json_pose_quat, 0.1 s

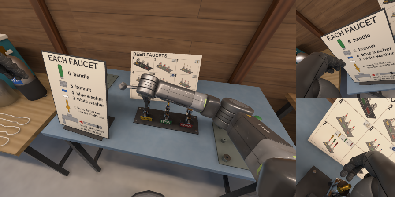R 525 -83 128, 0 0 -100, 96 -27 0, 36, tips 15 21 125, 23 72 126, 7 72 126, -10 40 66, -21 39 59. L 342 271 423, 0 0 -100, -100 0 0, 96, tips 15 12 123, 21 -106 124, 4 -106 125, -13 -107 122, -28 -104 102. Base. Head -9 45. Camera 72 -12 619, 69 -11 -71, -16 -99 0
{"right": {"position": [0.525, -0.083, 0.128], "rotation": [0.000, 0.798, 0.602, -0.002], "gripper": 0.036, "thumb": [0.015, 0.021, 0.125], "index": [0.023, 0.072, 0.126], "middle": [0.007, 0.072, 0.126], "ring": [-0.010, 0.040, 0.066], "little": [-0.021, 0.039, 0.059]}, "left": {"position": [0.342, 0.271, 0.423], "rotation": [0.002, 0.708, -0.707, 0.001], "gripper": 0.096, "thumb": [0.015, 0.012, 0.123], "index": [0.021, -0.106, 0.124], "middle": [0.004, -0.106, 0.125], "ring": [-0.013, -0.107, 0.122], "little": [-0.028, -0.104, 0.102]}, "base": [0.000, 0.000, 0.000], "head": [-0.163, 0.794]}

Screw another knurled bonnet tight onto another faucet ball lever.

{"right": {"position": [0.524, -0.084, 0.128], "rotation": [0.000, 0.779, 0.627, -0.003], "gripper": 0.029, "thumb": [0.015, 0.027, 0.124], "index": [0.023, 0.068, 0.125], "middle": [0.007, 0.068, 0.125]}, "left": {"rotation": [0.001, 0.707, -0.707, 0.001]}}
